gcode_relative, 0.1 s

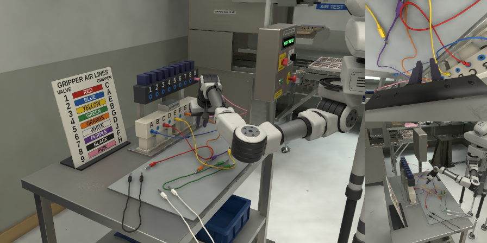R 735 -102 129, 24 -37 -90, 85 52 1, 20. Base. Camera 346 1189 652, 32 -88 -35, -94 -34 0

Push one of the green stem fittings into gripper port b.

G91 G1 X-13.4 Y12.3 Z-3.7 A0.3 B0.0 C-7.6 S20.1
